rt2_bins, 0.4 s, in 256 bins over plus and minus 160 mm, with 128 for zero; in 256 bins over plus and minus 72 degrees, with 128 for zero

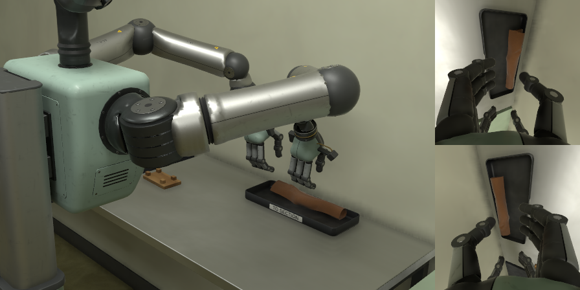R 663 -161 154, 41 10 -91, -91 1 -41, 42, tips 0 -31 145, 23 28 146, 0 29 147, -23 30 147. L 663 -12 155, 42 -10 -90, 90 0 43, 42, tips 0 30 145, 23 -29 147, 0 -29 147, -23 -29 147. Base. Camera -534 -1041 759, 65 68 -34, 73 -69 1

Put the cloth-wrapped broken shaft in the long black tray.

0 127 127 128 128 128 128 168 128 128 128 128 128 128 128 128 128 128 128 128 127 129 128 128 129 128 171 128 128 128 128 128 128 128 128 128 128 128 128 128 128 128
